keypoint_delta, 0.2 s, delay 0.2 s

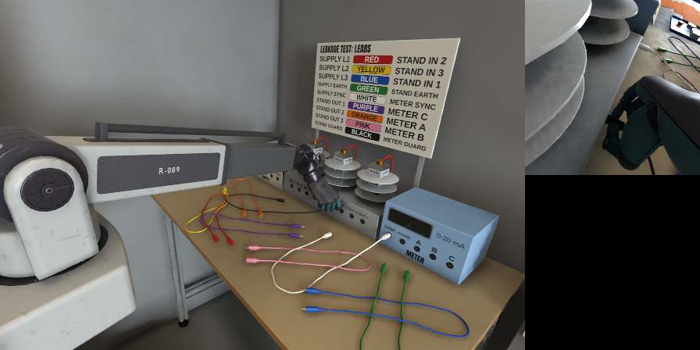R 249 520 941, 18 93 31, 60 14 -79, 0, tips 15 38 104, 19 58 103, 7 33 70, -8 29 63, -17 31 56. Base. Camera 557, 0 38 92, 100 -1 0

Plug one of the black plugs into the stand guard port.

R500501496494500502496500504t506521483i504482486m500500500r500500499l500500500 B500500500
